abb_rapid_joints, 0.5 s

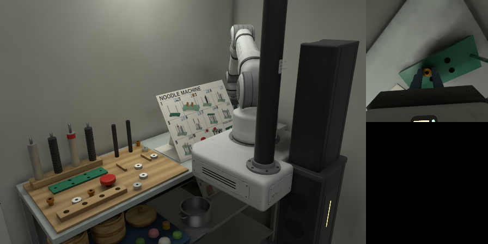R joints 45 66 68 0 46 -6, 537 -475 37, 0 0 -100, -62 -78 1, 23. Torso joints 589. Base. Camera -465 773 594, 70 -62 -35, -67 -74 -3
MoveAbsJ [44.8,65.6,68.2,-0.4,46.1,-6.2], vmax, fine, tool0;
g_MoveTo 22.8;
Set_torso [588.6];
Set_base [0.0,0.0,0.0];

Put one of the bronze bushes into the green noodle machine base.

MoveAbsJ [44.8,66.3,67.8,-0.3,45.8,-6.3], vmax, fine, tool0;
g_MoveTo 32.8;
Set_base [-0.1,0.0,0.0];
